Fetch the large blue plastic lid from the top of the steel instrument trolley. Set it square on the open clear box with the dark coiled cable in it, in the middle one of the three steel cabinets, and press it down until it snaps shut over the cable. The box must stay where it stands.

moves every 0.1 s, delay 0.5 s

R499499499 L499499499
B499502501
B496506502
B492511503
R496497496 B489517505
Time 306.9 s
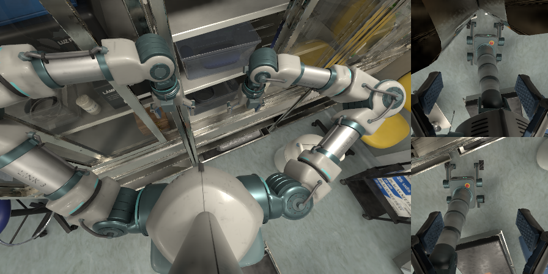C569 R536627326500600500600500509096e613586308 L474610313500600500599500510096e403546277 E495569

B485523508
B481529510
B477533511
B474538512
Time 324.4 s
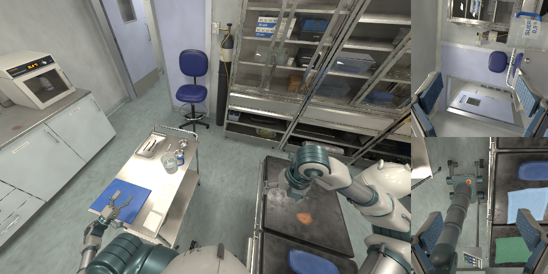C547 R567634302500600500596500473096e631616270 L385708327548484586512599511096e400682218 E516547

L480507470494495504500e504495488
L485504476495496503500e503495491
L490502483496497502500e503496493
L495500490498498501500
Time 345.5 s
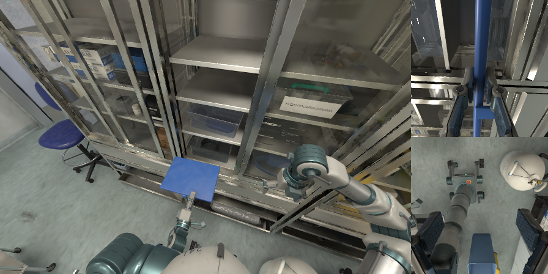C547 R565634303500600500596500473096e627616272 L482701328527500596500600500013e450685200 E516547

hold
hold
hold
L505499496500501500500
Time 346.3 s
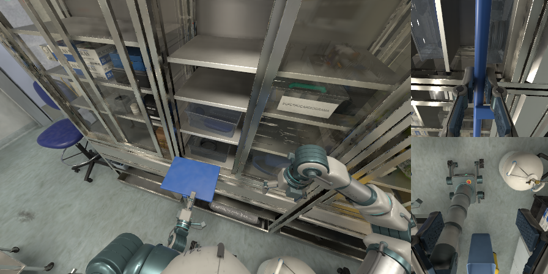C547 R567634303500600500596500473096e630616270 L483701328527500596500600500013e452685199 E516547

L511469523
L509468531
L509474534
L511483537501501500500
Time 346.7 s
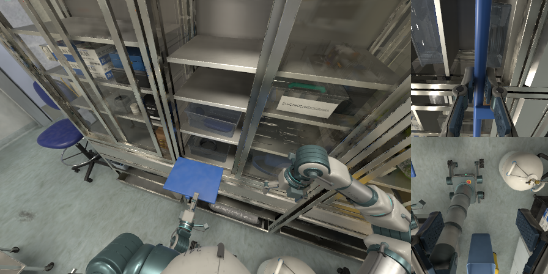C547 R567634303500600500596500473096e629616270 L489699327530503595499600498013e449685200 E516547

L513491540
L513495542
L513497543
L513498543
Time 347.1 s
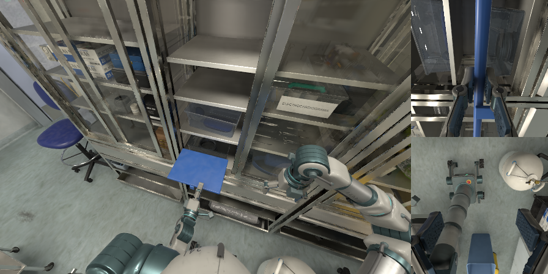C547 R567634303500600500596500473096e629616270 L494688339530503595499600497013e438697219 E516547

L513499542
L512499540
L511499538500501499500
L510500537
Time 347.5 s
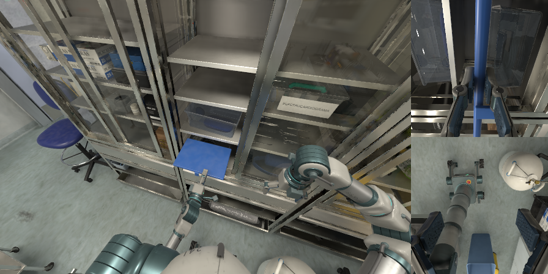C547 R567634302500600500596500473096e630616270 L500686357531502595498600498013e440704242 E516547

L508502536
L506505535
L504506533
L502505524
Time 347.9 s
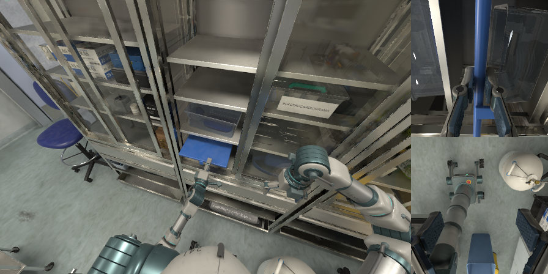C547 R567634302500600500596500473096e629616270 L505686375531502595498600498013e445705260 E516547

L501503514
L500501505
hold
hold
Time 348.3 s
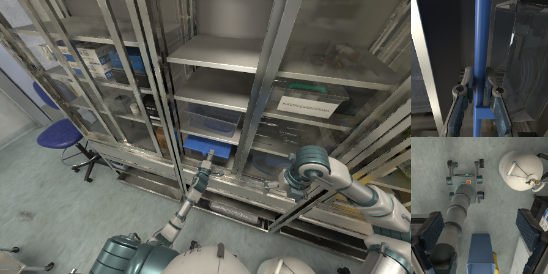C547 R567634302500600500596500473096e629616269 L509688391531502595499600498013e449703273 E516547

hold
hold
R498499499
R498501499 L498498499
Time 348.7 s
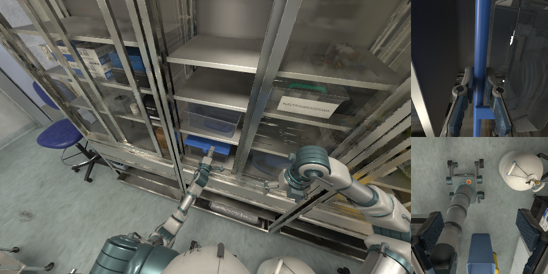C547 R567634302500600500596500473096e629616269 L509689395531503595499600498013e451702277 E516547

R498503499e499506501 Le503504502
R499504499e499507501
R499505499e499509501 Le500507505
R498507499e499510501 Le498507506
R498509499e499512501 L499497499e498509507
R498510499e500513501 Le498510508
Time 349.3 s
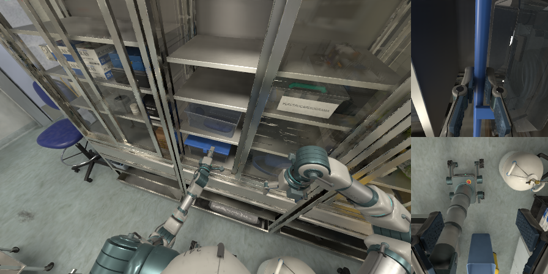C547 R567635302500600500596500473096e629616269 L509689395531503595499600498013e451702276 E516547

R498512499e500514501 Le498511508
R498513499e500516501 Le498512509
R499515499e500517501 Le498514509
R499515499e500518501 Le498514510
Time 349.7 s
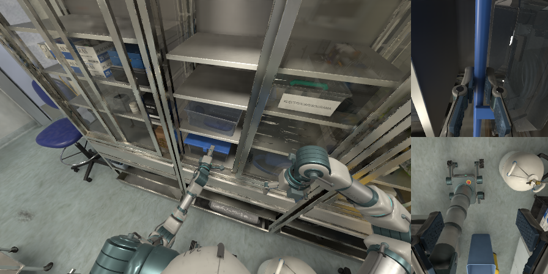C547 R567634302500600500596500473096e629617269 L509685395531503595499600497013e450702278 E516547

R499516499e500519501 Le498515511
R498518499e500520501 Le498516512
R498519498e500522501 Le499517512
R498519499e500522501 Le500516512
